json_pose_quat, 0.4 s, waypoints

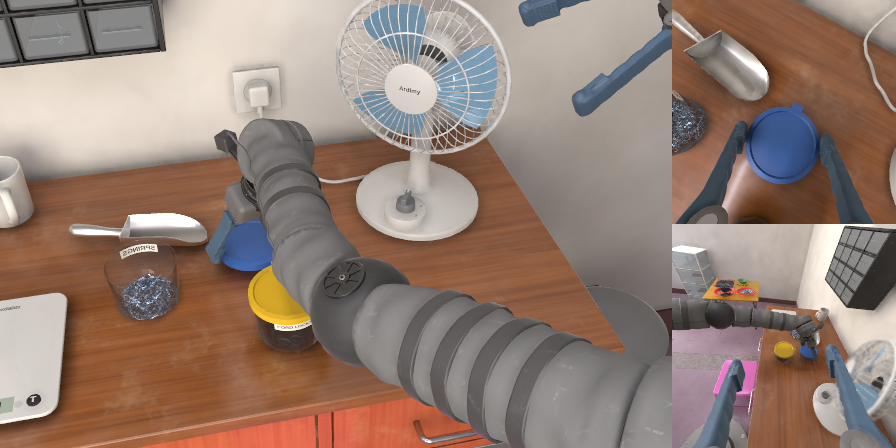R 424 -85 427, 55 67 -50, 84 -48 27, 124. L 793 73 39, 43 -9 -90, -21 -98 0, 110. Camera 82 585 801, 54 -53 -65, -71 -71 -1
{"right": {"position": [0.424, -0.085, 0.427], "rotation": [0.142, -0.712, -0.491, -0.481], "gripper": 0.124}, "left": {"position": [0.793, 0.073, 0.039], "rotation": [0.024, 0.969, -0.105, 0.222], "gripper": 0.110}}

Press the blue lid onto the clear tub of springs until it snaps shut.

{"left": {"position": [0.805, 0.128, 0.121], "rotation": [0.012, 0.973, -0.056, 0.225], "gripper": 0.099}}
